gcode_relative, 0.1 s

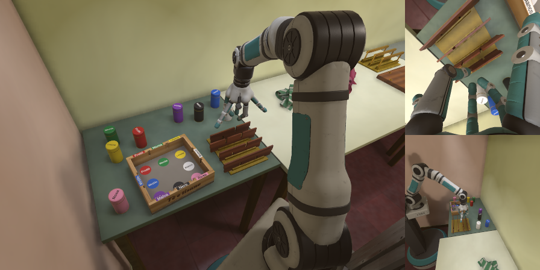R 494 -330 178, 0 0 -100, 95 -32 0, 22, tips 0 -19 147, 112 -36 130, 11 15 147, -11 15 146, -112 -36 130. Base. Camera 87 282 786, 49 -50 -71, -70 -71 1

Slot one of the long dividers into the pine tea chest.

G91 G1 X0.0 Y0.0 Z-8.1 A0.0 B0.0 C0.0 S21.6
